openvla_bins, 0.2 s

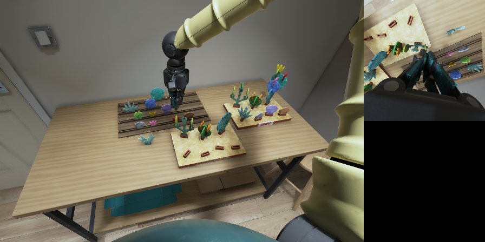R -21 -78 727, 0 70 71, -89 -33 32, 5. Base. Camera 700, 0 -70 -71

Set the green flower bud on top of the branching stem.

140 136 113 128 112 111 0 128 128 128
